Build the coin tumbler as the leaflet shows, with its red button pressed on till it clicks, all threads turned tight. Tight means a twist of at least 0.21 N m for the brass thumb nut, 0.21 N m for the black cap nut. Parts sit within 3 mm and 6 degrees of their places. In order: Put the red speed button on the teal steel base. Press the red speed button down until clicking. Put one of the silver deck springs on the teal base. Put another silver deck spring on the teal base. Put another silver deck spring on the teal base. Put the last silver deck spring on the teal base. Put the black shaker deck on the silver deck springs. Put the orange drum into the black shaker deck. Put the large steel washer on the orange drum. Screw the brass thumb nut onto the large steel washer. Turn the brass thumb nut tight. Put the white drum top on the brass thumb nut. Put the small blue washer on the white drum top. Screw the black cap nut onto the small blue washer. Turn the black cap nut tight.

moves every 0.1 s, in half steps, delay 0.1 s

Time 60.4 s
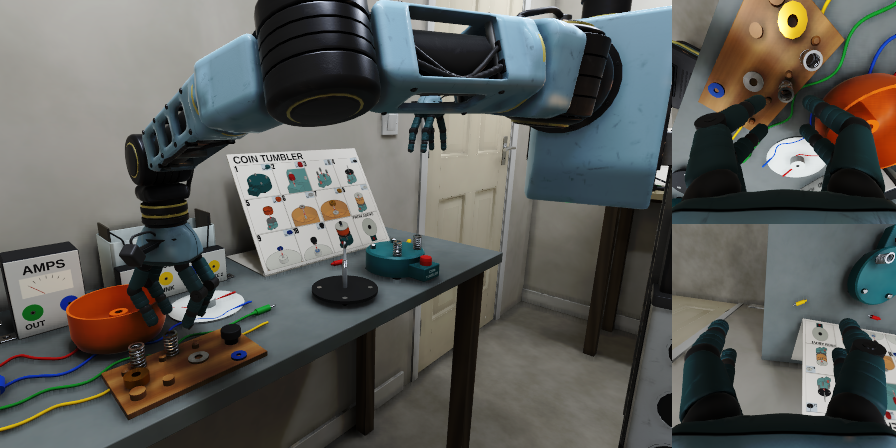C514 R563512528500600500439500421112t519434631i519566631m481566631r481434631e638475525 L442564381500600500403500523037t519527631i519473631m481473631r481527631e498486333

L512492491500588500500
L512496492500592500500
L512498492500590500500
L512506494500578500500
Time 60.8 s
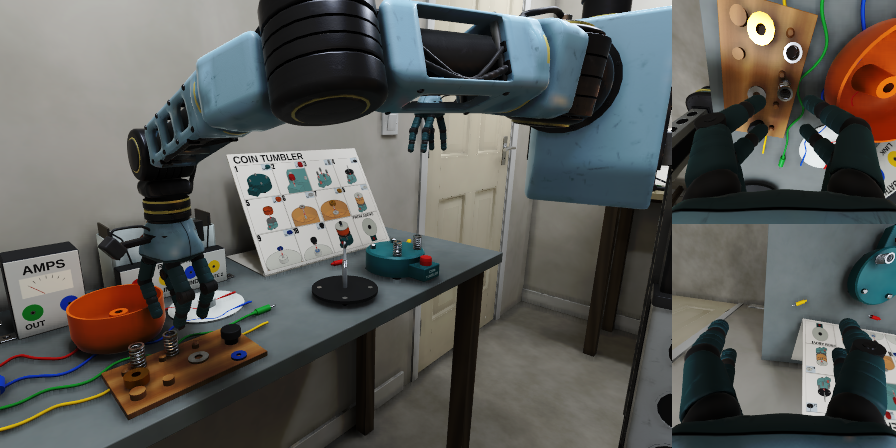C514 R563512528500600500439500421112t519434631i519566631m481566631r481434631e638475525 L444563380500600500426500567037t519527631i519473631m481473631r481527631e499486331

L510516494500558500500
L507520495500538500500e498500502
Le497498503
hold
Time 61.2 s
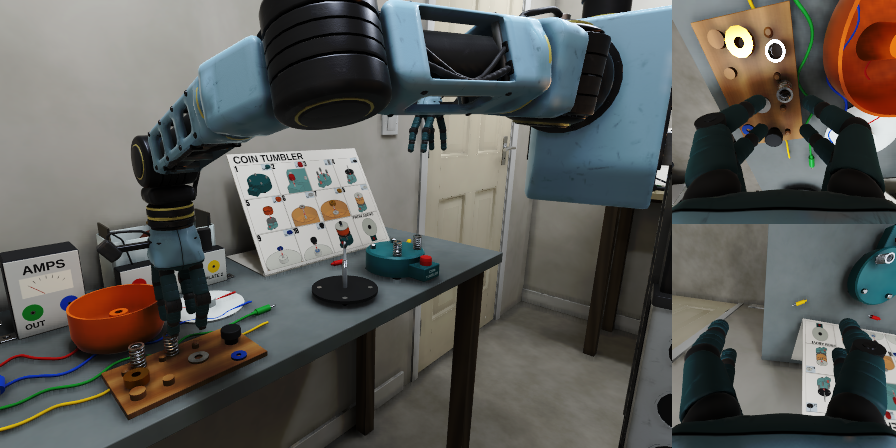C514 R563512528500600500439500421112t519434631i519566631m481566631r481434631e638474525 L445565380501600500447501585037t519527631i519473631m481473631r481527631e499486331

hold
hold
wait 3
L502514500t500488500i500512500m500512500r500488500
L500528500502500502500t500497499i500505499m500505499r500495499
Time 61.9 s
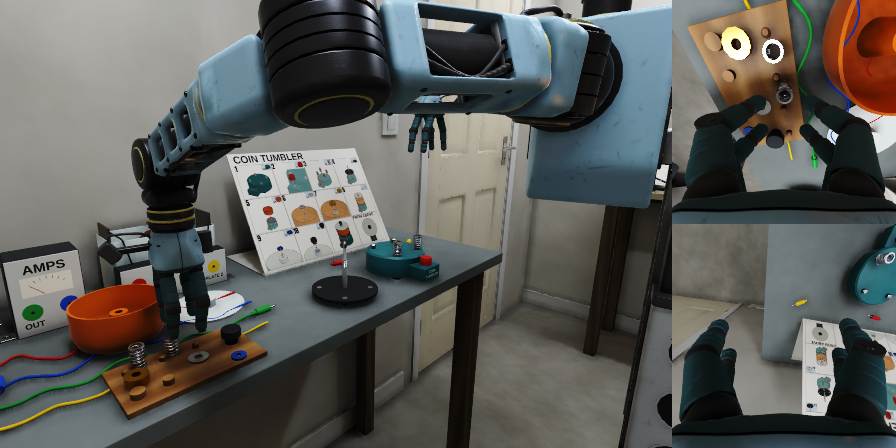C514 R563512528500600500439500421112t519434631i519566631m481566631r481434631e638474525 L445566380501600500447500585034t519525631i519475631m481475631r481525631e499486331

L500532500t500497500i500504500m500504500r500497500
L500528498t500495500i500505500m500505500r500495500
Lt500496500i500504500m500504500r500496500
L502508498500500500500t500496500i500505500m500504500r500496500
